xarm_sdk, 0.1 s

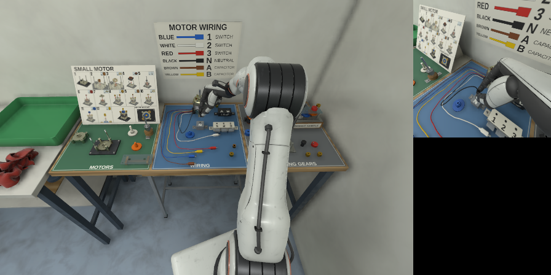R 728 -110 110, 0 48 -88, 100 -1 -1, 0, tips 20 52 176, 23 79 179, 9 64 89, -14 61 80, -31 59 72. Base. Camera 17 128 717, 64 -24 -73, -35 -94 0
arm.set_servo_cartesian([727.6, -109.8, 109.6, -179.6, -28.4, 89.2])
arm.set_gripper_position(0)
arm.move_thumb(20.0, 52.1, 176.2)
arm.move_index(22.9, 79.1, 178.6)
arm.move_middle(9.2, 64.2, 89.0)
arm.move_ring(-14.2, 60.6, 79.6)
arm.move_little(-31.4, 59.4, 72.1)
base.move(0.0, 0.0, 0.0)

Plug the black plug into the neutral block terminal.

arm.set_servo_cartesian([735.9, -111.0, 94.4, -181.5, -36.9, 92.2])
arm.set_gripper_position(2)
arm.move_thumb(23.1, 70.4, 170.2)
arm.move_index(26.1, 59.7, 171.7)
arm.move_middle(9.1, 64.3, 89.0)
arm.move_ring(-14.8, 60.3, 80.2)
arm.move_little(-30.9, 59.4, 72.0)
base.move(0.0, 0.1, 0.0)
